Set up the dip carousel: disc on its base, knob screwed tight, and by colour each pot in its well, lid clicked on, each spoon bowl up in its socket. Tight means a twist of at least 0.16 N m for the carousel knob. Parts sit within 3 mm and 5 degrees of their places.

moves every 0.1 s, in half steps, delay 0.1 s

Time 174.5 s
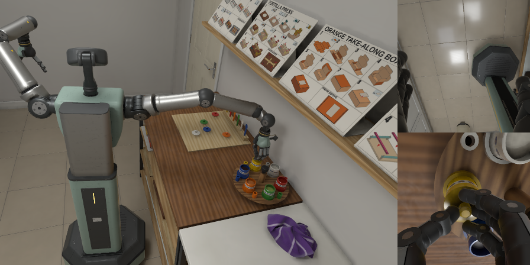C534 R611738552500600491541492409012t500486644i523504644m500516646r477504644e526661566 L266688648500600500599500516126t500576645i523426647m500426647r477426647e277619574

Rt500501499m500498499
R498500498t500499500m500501500
Ri500501500r500501500
Rt500499500i500502500m500501500r500502500
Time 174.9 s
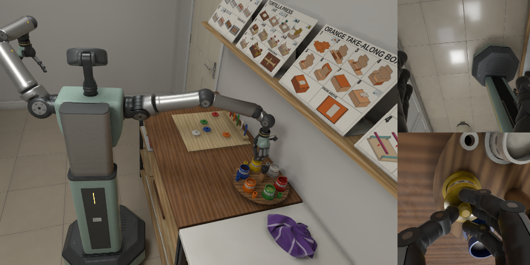C534 R611739552500600491541492409014t500485644i523504644m500517647r477504644e526661566 L266688648500600500599499516126t500576645i523426647m500426647r477426647e277619574

R498496498t500499500
R498490498t500497500i500504500m500503500r500504500e502506504
R498474498t500493500i500510501m500507499r500510501
R496462500t500492501i500515502m500507500r500515502
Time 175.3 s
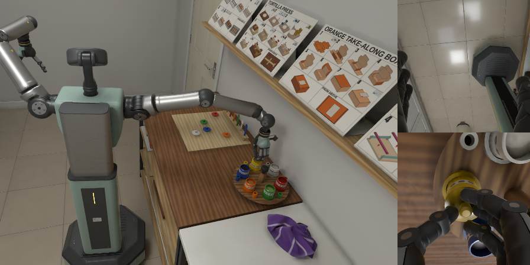C534 R610738552500600491541492409017t500484644i523506644m500519647r477506644e526662566 L266688648500600500599500516126t500576645i523426647m500426647r477426647e277619574

R487464511i500513502m500504500r500513502
R477478528502502500500m500501500e482452504
R460488550i500504500m500499500
R448490567500504500500t500499500i500501500m500497500
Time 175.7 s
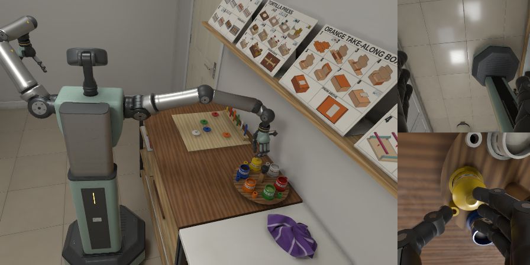C534 R608732555500600492540492409030t500477645i523520646m500525646r477520646e524655567 L266688648500600500599500516126t500576645i523426647m500426647r477426647e277619574

R441492578500504500500
R439496582502504500500
R439498580502506500500
R439498580
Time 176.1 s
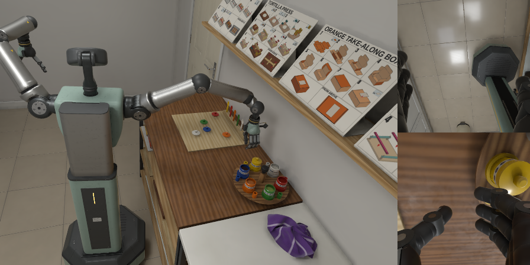C534 R596731572500600492538492408028t500476645i523521646m500522646r477521646e517641567 L266688648500600500599500516126t500576645i523426647m500426647r477426647e277619574

R437498582502504500500t500501500e484476499
R437498582502506500500e490484499
R437498582
R437498580502504502500
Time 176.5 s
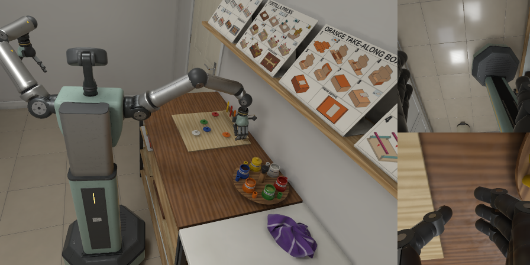C534 R583731591501600492534492406027t500477645i523521646m500522646r477521646e512635567 L266688648500600500599500516126t500576645i523426647m500426647r477426647e277619574

R437498580502506500500
R437498582
R437498582500504500500
R439500582500504502500
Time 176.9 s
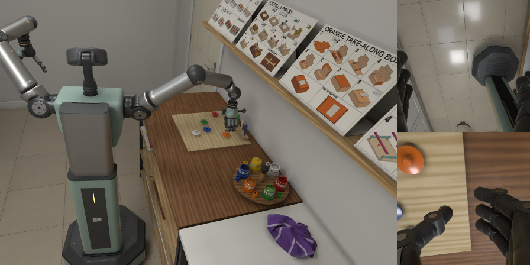C534 R570731609501600493531493405027t500477645i523521646m500522646r477521646e510633569 L266688648500600500599500516126t500576645i523426647m500426647r477426647e277619574

R439500582502504502500
R439504580502506500500
R439512578
R439524576502504500500
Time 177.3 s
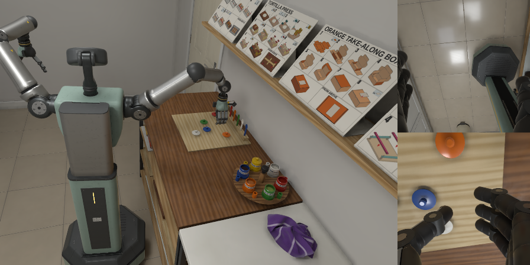C534 R557732628501600493527493404027t500477645i523521646m500522646r477521646e510633576 L266688648500600500599500516126t500576645i523426647m500426647r477426647e277619574

R450542567502504500500
R461556552502504500500e523542534
R477556530
R489544511
